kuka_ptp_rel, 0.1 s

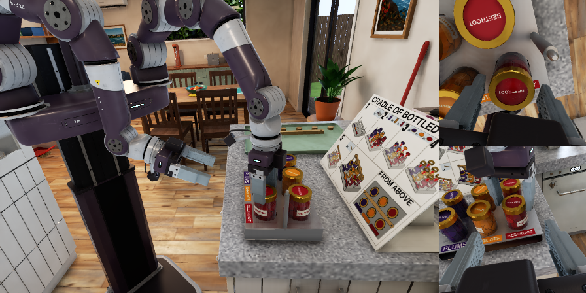R joints -37 23 78 80 0 -68 0, 423 86 177, 74 56 -38, 60 -80 0, 80. L joints -2 52 27 65 0 35 14, 540 171 119, 1 0 -100, 20 -98 0, 68. Torso joints 946. Base. Camera 812 -250 480, -64 64 -43, 72 69 -6

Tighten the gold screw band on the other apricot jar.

L: PTP_REL {A1 0.80, A2 -2.37, A3 0.46, A4 1.92, A5 -0.08, A6 0.27, A7 4.37}
